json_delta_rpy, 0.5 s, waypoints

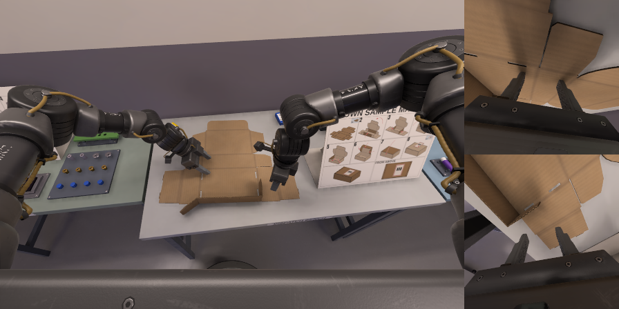R 438 -152 93, 0 0 -100, 94 -33 0, 55. L 550 102 18, 1 -54 -84, 100 2 0, 64. Base. Head 0 54. Camera 121 0 687, 58 0 -81, 0 -100 0

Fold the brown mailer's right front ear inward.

{"right": {"position": {"x": 20.5, "y": -29.2, "z": -2.4}, "rotation": {"roll": -0.3, "pitch": -0.1, "yaw": -33.6}}, "left": {"position": {"x": -1.7, "y": 0.8, "z": -9.0}, "rotation": {"roll": 0.6, "pitch": 0.1, "yaw": -0.1}, "grip": 0.59}, "base": {"forward": 0.1, "left": 0.0, "turn_left": 0.0}}
